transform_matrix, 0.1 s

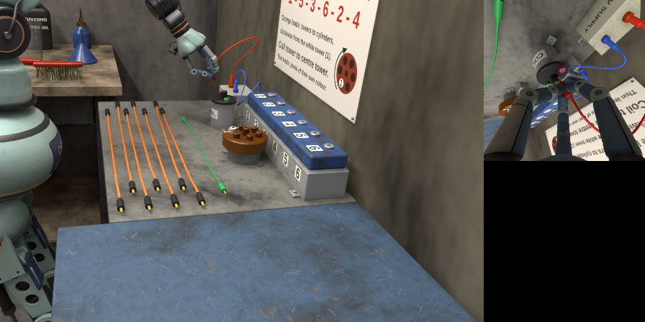R 558 197 166, 61 -14 -78, 79 15 59, 6, tips 0 -9 145, 12 3 146, -12 4 146. Base. Camera 192 -1217 552, 30 86 -42, 95 -29 8
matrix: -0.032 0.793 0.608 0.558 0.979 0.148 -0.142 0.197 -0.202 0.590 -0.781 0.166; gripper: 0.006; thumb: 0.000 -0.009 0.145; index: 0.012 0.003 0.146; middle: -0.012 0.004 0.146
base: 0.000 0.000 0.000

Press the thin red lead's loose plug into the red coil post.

matrix: 0.014 0.753 0.658 0.578 0.986 0.099 -0.134 0.195 -0.166 0.651 -0.741 0.157; gripper: 0.000; thumb: 0.000 -0.005 0.143; index: 0.003 0.002 0.142; middle: -0.003 0.002 0.142
